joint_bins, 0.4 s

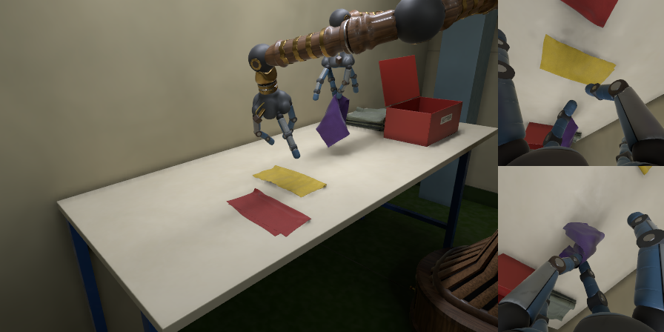R joints -9 77 -83 69 76 -92 87, 641 268 259, 0 0 -100, 98 -18 0, 0, tips 0 -11 182, 115 0 177, 0 7 182, -115 0 177. L joints 85 79 -99 74 102 -77 -128, 584 690 179, 9 -33 -94, 43 86 -26, 30, tips 0 25 179, 146 0 158, 0 -25 179, -146 0 158. Torso joints 453. Base. Camera -207 1548 533, 69 -63 -36, -68 -73 -4

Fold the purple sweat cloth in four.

128 128 128 128 128 128 128 0 128 128 128 128 128 128 128 128 128 128 128 128 128 128 128 128 128 128 128 39 128 128 128 128 128 128 128 128 128 128 128 128 128 128 128 128
